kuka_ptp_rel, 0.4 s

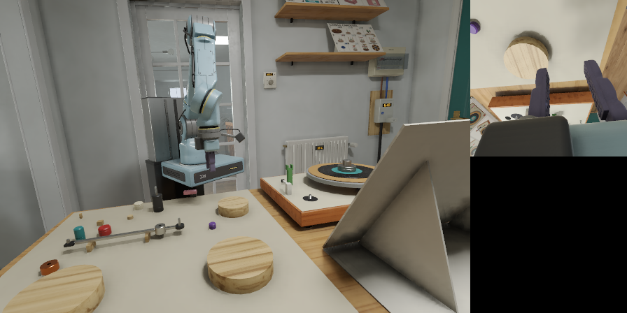R joints 14 28 -14 121 3 38 66, 446 -180 136, 0 0 -100, -92 39 0, 37. Torso joints 591. Base. Camera 968 -548 287, -73 65 -19, 67 74 -5

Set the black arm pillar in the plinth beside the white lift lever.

PTP_REL {A1 13.43, A2 0.91, A3 1.26, A4 0.75, A5 0.61, A6 -2.05, A7 -14.06}
